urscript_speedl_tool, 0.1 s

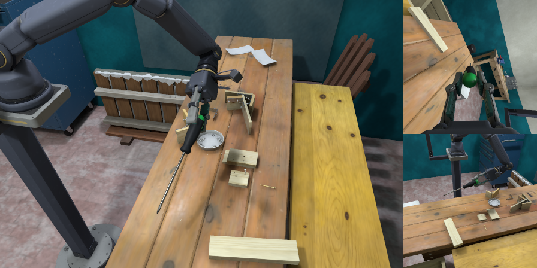R -33 456 555, -18 33 -93, -44 -87 -22, 30. Camera 668, -3 66 75, 100 5 0

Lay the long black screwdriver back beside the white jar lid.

speedl(in_tool([-0.046, -0.028, 0.003, -0.25, 0.40, -0.55]), a=5)
rq_move(255)
